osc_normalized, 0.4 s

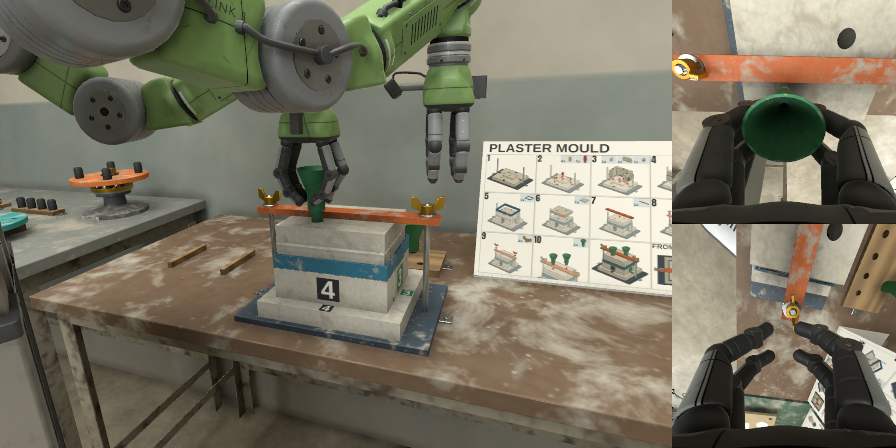R 474 -157 259, 0 -1 -100, 74 67 0, 22, tips 19 -19 147, 18 19 147, -18 19 146, -18 -19 147. L 334 -1 218, -1 0 -100, 49 -87 -1, 26, tips 19 21 146, 18 -21 146, -18 -13 144, -18 12 144. Base. Camera -43 -545 371, 59 75 -29, 78 -62 -4

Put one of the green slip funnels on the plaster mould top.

[0.000, 0.000, 0.000, 0.000, 0.000, 0.000, 0.65, 0.000, 0.000, 0.000, 0.000, 0.000, 0.000, 0.000, 0.000, 0.000, 0.000, 0.000, 0.000, 0.000, 0.001, -0.117, 0.000, 0.000, 0.000, 0.83, 0.000, 0.000, 0.000, 0.000, 0.000, 0.000, 0.000, 0.000, 0.000, 0.000, 0.000, 0.000, 0.000, 0.000, 0.000]
